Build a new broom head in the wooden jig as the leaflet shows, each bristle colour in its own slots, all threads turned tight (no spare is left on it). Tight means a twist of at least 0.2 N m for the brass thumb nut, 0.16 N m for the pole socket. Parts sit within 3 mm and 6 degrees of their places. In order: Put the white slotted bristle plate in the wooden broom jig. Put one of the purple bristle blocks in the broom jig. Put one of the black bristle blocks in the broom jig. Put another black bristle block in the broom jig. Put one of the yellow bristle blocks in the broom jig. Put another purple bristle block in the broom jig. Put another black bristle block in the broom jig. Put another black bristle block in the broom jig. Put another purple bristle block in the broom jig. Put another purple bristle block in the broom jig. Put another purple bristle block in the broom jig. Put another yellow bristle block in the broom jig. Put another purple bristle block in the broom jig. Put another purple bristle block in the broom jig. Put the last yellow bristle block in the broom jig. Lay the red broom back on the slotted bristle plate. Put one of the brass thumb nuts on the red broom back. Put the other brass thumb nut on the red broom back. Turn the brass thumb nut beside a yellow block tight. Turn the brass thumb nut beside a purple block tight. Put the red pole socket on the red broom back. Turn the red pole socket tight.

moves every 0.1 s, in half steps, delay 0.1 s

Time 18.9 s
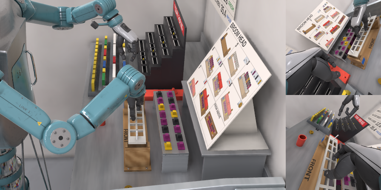C532 R496698543501600501528499596027t516517625i514573626m506545563e441675476 L487675606500600500408500538009t515470625i515437625m506456574e415656659

hold
R500502500e503506501 Le503506501
hold
Rt499509498
hold
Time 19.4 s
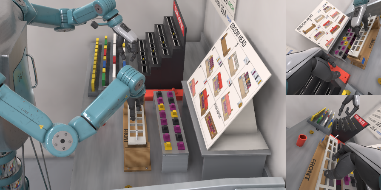C532 R496698543501600500528499596027t516517625i514573626m506545563e442677476 L487675606500600500408500538009t515470625i515437625m506456574e416658659

hold
hold
R499508503500498500500
R498516504498498501500e503496493
R499520503498498501500e504496488
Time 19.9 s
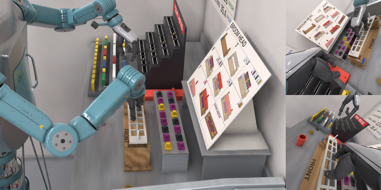C532 R496699543501600501527499596027t515517624i514573626m506545563e442677476 L487675606500600500408500539009t515470625i515437625m506456574e416658659

R500518500e503496486
R500514500e502496487
R500510500t500507500i501493499e501496490
Rt500502500i500498500e500498493
Rt500499500i500501500
